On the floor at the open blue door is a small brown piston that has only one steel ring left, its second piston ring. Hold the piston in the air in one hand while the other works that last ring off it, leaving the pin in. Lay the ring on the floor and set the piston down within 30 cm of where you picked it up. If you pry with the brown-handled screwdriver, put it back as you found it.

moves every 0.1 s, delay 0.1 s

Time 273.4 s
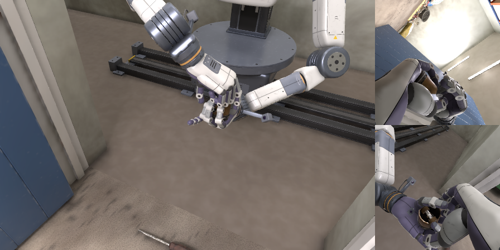C542 R519597382508599512594497467049t515503624i515591626m506544575r490540566l478539559e464549457 L519592379476407473549464580016t516474624i522448599m503439615r488449595l463380588e612602439

R495470496 Lt498495500
R492469499
R488473504
R484484512
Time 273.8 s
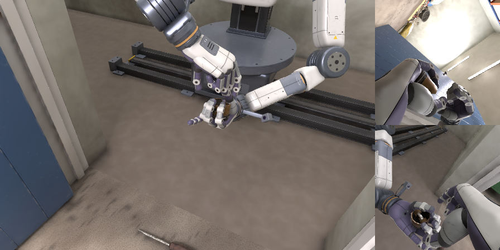C542 R516585380508599511594497467049t515503624i515591626m506544575r490540566l478539559e464542456 L519592379476407473549464580014t515473624i522448599m503439615r488449595l463380588e612602439

R482494518
R483500519500501500500
R486501516
R489501512
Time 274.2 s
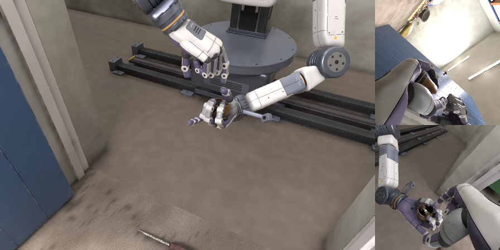C542 R510581386508599511594497467049t515503624i515591626m506544575r490540566l478539559e454541462 L519592379476407473549464580015t515473624i522448599m503439615r488449595l463380588e612602439

R492501508
R496500505
R499500502
hold
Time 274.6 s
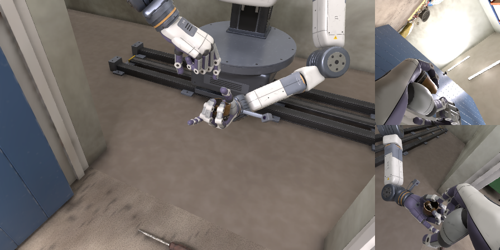C542 R506581390508599511594497466049t515503624i515591626m506544575r490540566l478539559e450542465 L519592379476407473549464580015t515473624i522448599m503439615r488449595l463380588e612602439

hold
Rt505503501i501503499m500500501
Rt532521500i502517496m499499515r500499505l500500501
Rt553546487i506531489m497529545r498509535l500500516
Rt549568468i508539480m497582543r494551554l493522540
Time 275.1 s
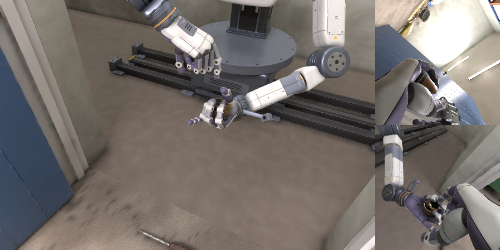C542 R506581390508599511594497466047t526508626i516597624m506543579r490540567l478539560e450542465 L519592379476407473549464580015t515473624i522448599m503439615r488449595l463380588e612602439

Rt515575455i509531480m499601511r493595530l481565536
Rt486557463m501573484r495587499l480576510
Rt479531480i503509492l488554487
Rt490509495i500501500m500506495l498520488
